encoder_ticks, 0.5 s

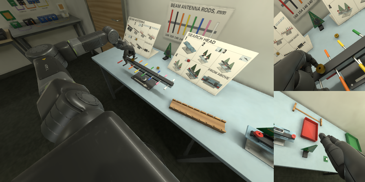R joints 82 100 -41 122 -96 101 -141, 297 -478 323, -8 -7 -99, 92 -39 -5, 30, tips 56 104 75, 27 143 97, 4 153 102, -18 144 97, -40 123 85. L joints 34 90 -31 95 87 -55 5, 448 525 149, 0 0 -100, -100 2 0, 35, tips 15 -15 125, 13 -86 125, 6 -43 74, -10 -40 66, -22 -39 59. Torso joints 298. Base. Head 45 50. Camera 62 56 542, 42 45 -79, 70 -71 -2
2980,3185,1578,3431,960,3192,449,30,56,104,75,27,143,97,4,153,102,-18,144,97,-40,123,85,2439,3067,1700,3132,3034,1423,2109,35,15,-15,125,13,-86,125,6,-43,74,-10,-40,66,-22,-39,59,298,0,0,2048,2557,2622

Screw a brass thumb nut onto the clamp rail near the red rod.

2981,3185,1578,3432,960,3192,449,29,56,104,74,27,143,97,4,153,102,-18,144,97,-40,123,85,2436,3072,1698,3161,3023,1427,2137,19,15,-15,125,17,-75,125,6,-44,73,-10,-40,65,-21,-39,59,298,0,0,2048,2556,2622
